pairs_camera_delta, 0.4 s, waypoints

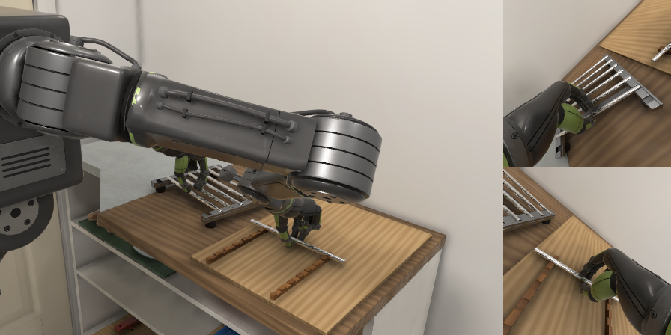R 87 147 989, 7 87 49, 66 -41 63, 14, tips 15 32 124, 24 61 125, 7 61 125, -10 40 66, -22 39 60. L -143 46 1153, 3 91 42, -78 29 -56, 14, tips 15 -32 124, 24 -60 125, 6 -61 126, -10 -41 66, -21 -39 60. Base. Camera 524, 4 -93 -37

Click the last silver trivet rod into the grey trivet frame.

R: position x=+0 y=+0 z=+0 rotation rx=+0.1 ry=+0.0 rz=-0.1 grip=-1 thumb thumb_x=-1 thumb_y=+0 thumb_z=+0 index index_x=+0 index_y=-1 index_z=+0 middle middle_x=+0 middle_y=-1 middle_z=+0 ring ring_x=+0 ring_y=+0 ring_z=-1 little little_x=+0 little_y=+1 little_z=+0 | L: position x=-1 y=+14 z=+5 rotation rx=-0.2 ry=+0.0 rz=+0.0 grip=+1 thumb thumb_x=+0 thumb_y=+0 thumb_z=+0 index index_x=+0 index_y=+0 index_z=+0 middle middle_x=+0 middle_y=+0 middle_z=+0 ring ring_x=+0 ring_y=+0 ring_z=-1 little little_x=+0 little_y=+0 little_z=-1 | base forward=+0 left=+0 turn_left=+0.0
